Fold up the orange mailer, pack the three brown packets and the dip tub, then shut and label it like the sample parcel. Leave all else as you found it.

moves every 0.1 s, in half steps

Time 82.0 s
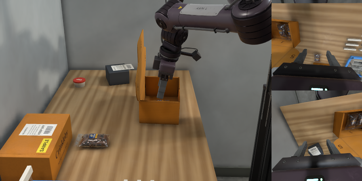C525 R534621663479597492490489401068e621542681 L519621512482598512490510401068e568543440

hold
hold
hold
R502500498
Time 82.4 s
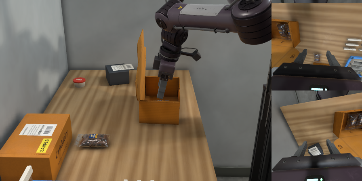C525 R535621663479597492490490401068e621542681 L519621512482598512490510401068e568543440

hold
hold
R459498506499520510516 L472500500502502500516
R415496514499542520500 L443500500502504502500
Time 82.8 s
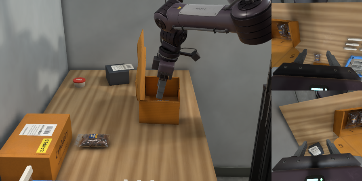C525 R531621663476597493484489402068e620543681 L516621512481597513489511401068e567543440

R399496516497548522500 L431500500502504502500
R399496516495548520500 L429498502502504502500
R403496517496548516500 L433498503502504500500
R405496515496546512500 L435498503502504500500
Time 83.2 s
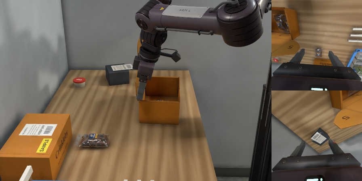C525 R508621668462592503451482415084e609551678 L500621513481597514486512402084e560546446

R407500513499544508500 L436498507502506502500
R410502511500542502500 L438500513502506502500
R410504508500540498500 L442504526502504500500
R408504505501538494500 L448506539502504500500
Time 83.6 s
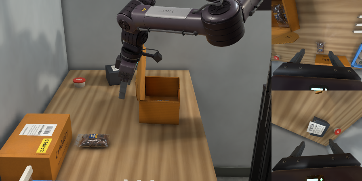C525 R487622671463592515426480435084e589561670 L486622517482597517482513403084e552548454

R408506505501536490500 L457508548500504500500
R413504504504536488500 L464508552500504500500
R419502503505534495500 L473506549502504500500
R431502502504530503500 L482506542e470498542
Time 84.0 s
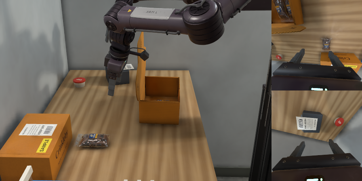C525 R467624673475594525410487458084e564560657 L477624528483597518479514403084e544550465

R464500501501518504500 L493502523
R492496501502506502500 L501498506
L504496499
hold
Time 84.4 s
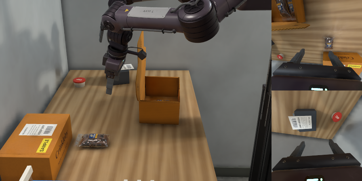C525 R461624673476593528407486465084e559559655 L476624531483597518479514403084e542549468

hold
hold
hold
L500498498
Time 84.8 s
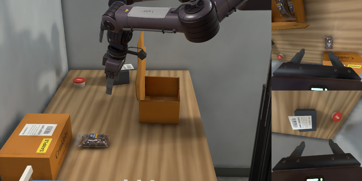C525 R461624673476593528407486465084e559559655 L476624531483597518479514403084e542549468

hold
hold
hold
hold
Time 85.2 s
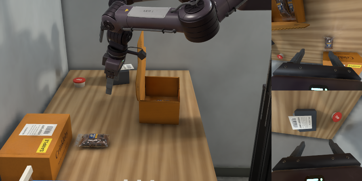C525 R461624673476593528407486465084e559559655 L475624531483597518479514403084e542549468

B502499503
B510497509
B520493517
B529490524
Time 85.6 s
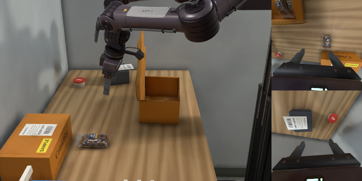C525 R453623669474593527409486462084e552558655 L472624528481597518482514403084e540549468

B535488528
B537487530
B534488529
B528490524
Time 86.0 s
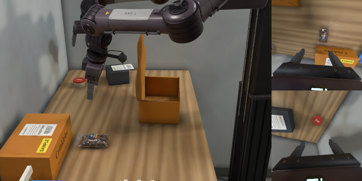C525 R425625660473593524412487454084e528558654 L457625521481597516491514401084e533549467

B520493517
B510497509
hold
hold
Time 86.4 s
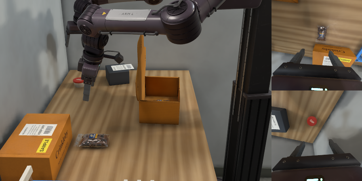C525 R420624657472593524413486452084e520559654 L456624519480597515493514401084e531549465

hold
hold
hold
hold
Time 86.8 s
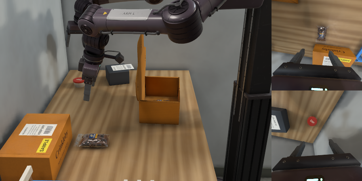C525 R420624657472593524413486452084e520558653 L455624519480597515493514401084e531549466

R504498499
hold
hold
hold
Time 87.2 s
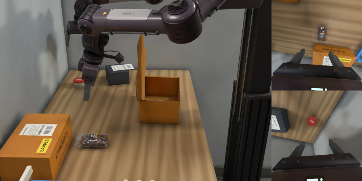C525 R421624657472593524413486452084e520559654 L456624519480597515493514401084e531549466

R502502498 L502504498
R502514498e493512495 L500516500e495516505
R502530498e493530495 L502530500e495532505
R502542498e495538495 L502542498e495542505
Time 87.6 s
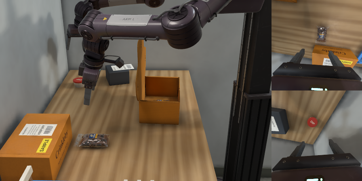C525 R420629657472593524413486452084e520562653 L455630519480597515493514401084e531553466

R502546498e495538495 L502546498e497544506
R504544499e495538495 L504546501e497542506
R504538499e495538495 L504540501e495540505
R504536499e495538495 L502538498e495540505
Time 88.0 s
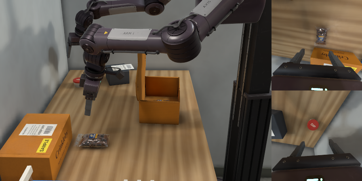C525 R420639657472593524413486452084e520571653 L455640519480597515493514401084e531562466

R504536499e495536495 L502538498e495540505
R502536498e493536495 L502536498e495538505
R502534498e493536495 L502536498e495538503
R504532499e494536497 L504532499e495538503
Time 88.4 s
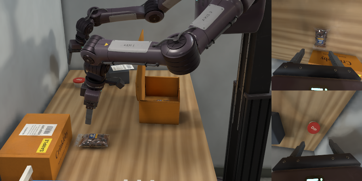C525 R420648657472593524413486452084e520580653 L455649519480597515493514401084e531571466

R504520499e494532497 L504522499e495532503
R504506499
hold
hold
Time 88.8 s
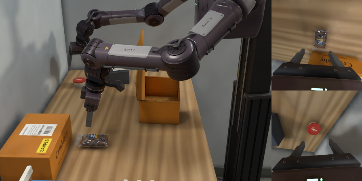C525 R421650657472593524413486452084e520585654 L455650519480597515493514401084e531575466

hold
hold
R500514498509470495500 L502546498
R498528498516440490500 L502588498500498500500
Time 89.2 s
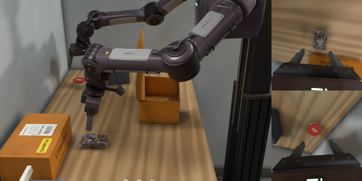C525 R420653657471593523422491438084e520584654 L456657519480597515494514401084e531577467

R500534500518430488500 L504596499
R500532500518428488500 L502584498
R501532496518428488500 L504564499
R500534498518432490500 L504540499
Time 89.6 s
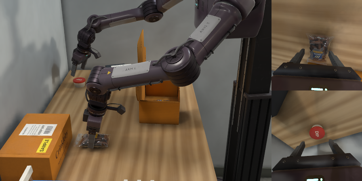C525 R419661656468593519466507406084e518581656 L456674519480597515494514401084e532582472

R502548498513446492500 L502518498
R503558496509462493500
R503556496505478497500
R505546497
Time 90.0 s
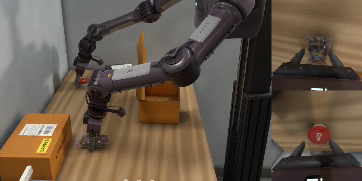C525 R419673657468593516491514401084e515580651 L455676519480597515494514401084e532583473

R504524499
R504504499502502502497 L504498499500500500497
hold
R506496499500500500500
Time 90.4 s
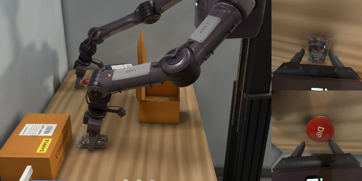C525 R419675656467593517490514402081e514581649 L456675518480597515494514401084e532583473

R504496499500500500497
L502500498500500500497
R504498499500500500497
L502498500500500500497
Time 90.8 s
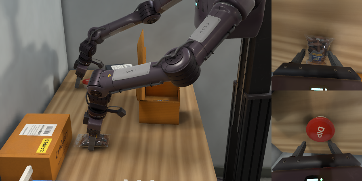C525 R419676656467593517490514402076e514581649 L456676518480597515494514401075e532583473

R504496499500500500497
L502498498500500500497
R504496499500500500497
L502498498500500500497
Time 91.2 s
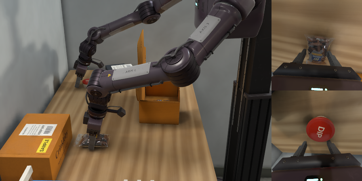C525 R419676656467593517490514402070e514581649 L456676518480597515494514401069e532583473

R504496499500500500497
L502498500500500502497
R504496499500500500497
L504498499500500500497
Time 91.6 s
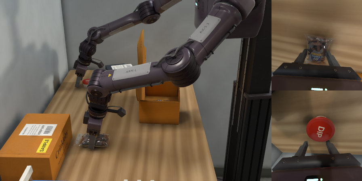C525 R419675656468593517490514401064e514581649 L456676518480597515494514401064e532583473

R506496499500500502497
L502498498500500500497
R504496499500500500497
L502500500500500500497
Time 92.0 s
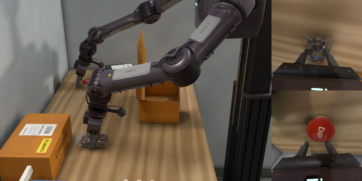C525 R419675656467593516490514401058e514581649 L456676518480597515494514401058e532583473

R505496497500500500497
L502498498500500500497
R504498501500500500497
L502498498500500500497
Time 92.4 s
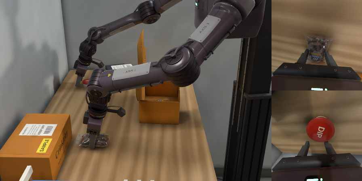C525 R419676656467593516490514401052e514581649 L456676518480597515494514401053e532583473

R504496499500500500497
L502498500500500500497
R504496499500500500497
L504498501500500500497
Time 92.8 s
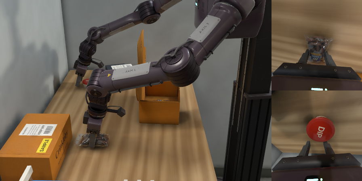C525 R419675656467593516490514401046e514581649 L456676518480597514494514401048e532583473

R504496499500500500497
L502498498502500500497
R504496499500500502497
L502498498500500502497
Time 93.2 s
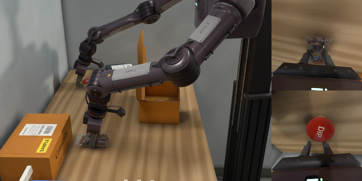C525 R419675656467593516490514401040e514581649 L455676518480597515494514401043e532583473

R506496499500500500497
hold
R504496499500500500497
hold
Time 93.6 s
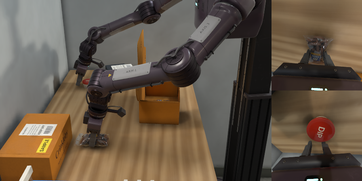C525 R419675656467593516490514401034e514581649 L456676518480597515494514401042e532583473

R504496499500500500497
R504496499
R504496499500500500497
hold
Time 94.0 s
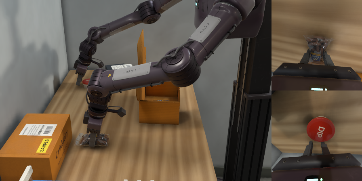C525 R419675657467593516490514401028e514581649 L456676519480597515494514401042e532583473

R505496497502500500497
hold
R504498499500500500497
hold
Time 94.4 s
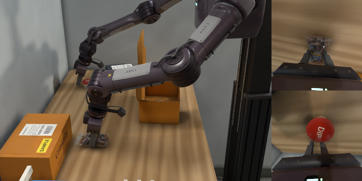C525 R419676656468593517490514401022e514581649 L456676519480597515494514401042e532583473

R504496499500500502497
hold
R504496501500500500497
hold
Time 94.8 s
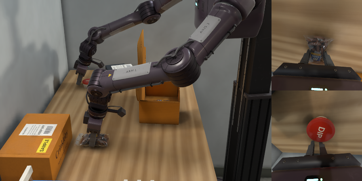C525 R419675656467593516490514401016e514581649 L456675519480597515494514401042e532583473

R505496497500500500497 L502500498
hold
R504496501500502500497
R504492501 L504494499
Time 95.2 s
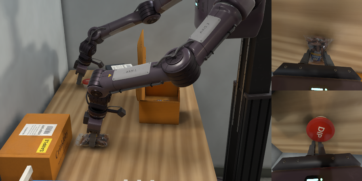C525 R419675656467593517490514401009e514581649 L456676519480597515494514401042e532583473

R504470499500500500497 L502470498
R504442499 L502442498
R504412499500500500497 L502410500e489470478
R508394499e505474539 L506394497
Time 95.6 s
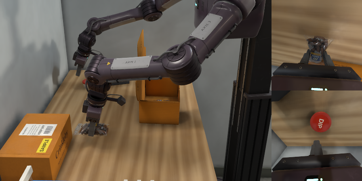C525 R419661656467593517490514401000e517580656 L456661518479597515494514401042e532580469

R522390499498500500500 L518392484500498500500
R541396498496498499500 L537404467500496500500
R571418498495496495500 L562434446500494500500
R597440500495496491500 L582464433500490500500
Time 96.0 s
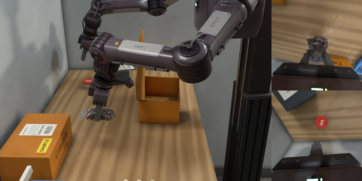C525 R431641656469594513492511401000e524576667 L466643510478597514498513401042e538574457

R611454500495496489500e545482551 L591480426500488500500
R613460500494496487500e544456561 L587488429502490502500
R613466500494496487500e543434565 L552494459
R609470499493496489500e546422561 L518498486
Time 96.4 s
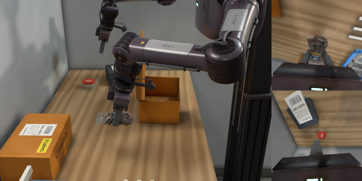C525 R455632655475596509496509400000e536567681 L480641498476596513503514401042e555569444

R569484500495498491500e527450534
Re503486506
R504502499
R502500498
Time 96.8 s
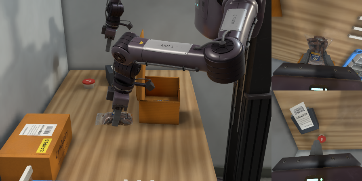C525 R460631656478597507497507400000e540560686 L479641498477596513503514401042e555569444

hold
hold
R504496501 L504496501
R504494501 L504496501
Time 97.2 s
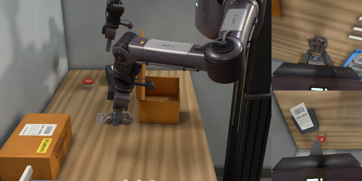C525 R461631656478597507497507400000e540560686 L480641498477596513503514401042e555568444

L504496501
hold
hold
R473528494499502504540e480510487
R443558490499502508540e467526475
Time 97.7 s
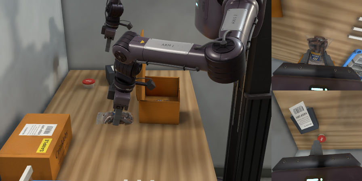C525 R458633655477597507496506400000e538560685 L480641498477596513503514401042e555568444

R433568487501504506540
R435568487504506503540
R439568487509506495540
R441566490509506491540
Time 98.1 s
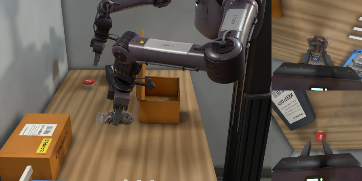C525 R443649653477597511492509401046e527569675 L480641498477596513503514401042e555568444

R443560488509504493538 L502498498
R453552491506504497500
R475530494
R494508499
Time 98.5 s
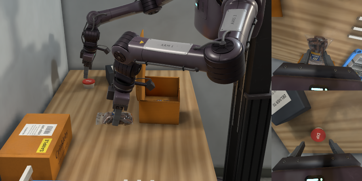C525 R433660651482597515490514401084e517573662 L480641498477596513503514401042e555568444

R502498500
hold
hold
hold
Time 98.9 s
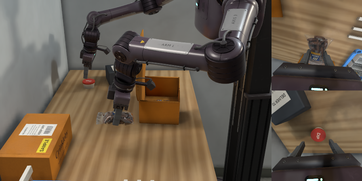C525 R433660652481597515490514401084e516573661 L480641498477596513503514401042e555568444

R500500498
R500500498
hold
R502498500
hold
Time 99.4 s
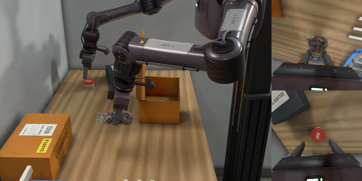C525 R433660651481597515490514401084e516573661 L480641498477596513503514401042e555568444

hold
R506538499
R510574501500500502500
R510570501
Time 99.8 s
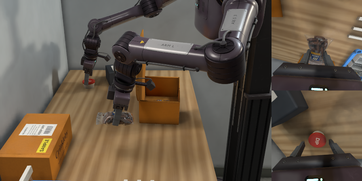C525 R433671652481597515490514401084e516576659 L480641498477596513503514401042e555568444

R504544501
R502520500
hold
hold
R504498501500500500497
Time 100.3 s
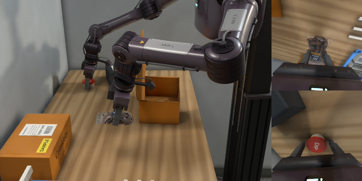C525 R433675651480597515490514401084e516578656 L480641498477596513503514401042e555568444

hold
hold
hold
R502496500502500500497
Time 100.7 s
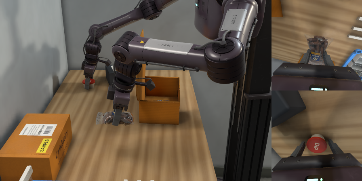C525 R433675652481597515490514401081e516578656 L480641498477596513503514401042e555568444

hold
R502498498500500500497
hold
R504498501500500500497
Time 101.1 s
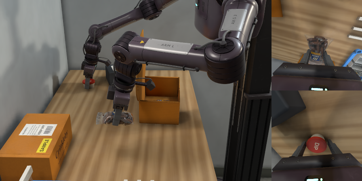C525 R433675652481597516490514402075e516578656 L480641498477596513503514401042e555568444

hold
R504498501500500502497
hold
R502498500500500500497
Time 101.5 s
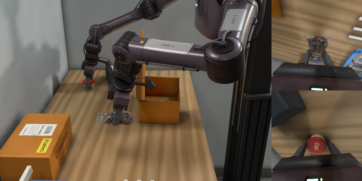C525 R433675652480597516490514402069e516578656 L480641498477596513503514401042e555568444

hold
R502498498500500500497
hold
R504492499
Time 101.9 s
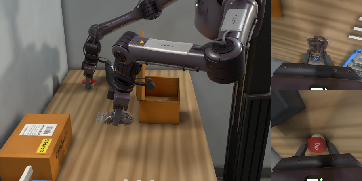C525 R433675652480597516490514402065e516578656 L480641498477596513503514401042e555568444

R504472501500500500497
R502448502
R502422500
R506404499
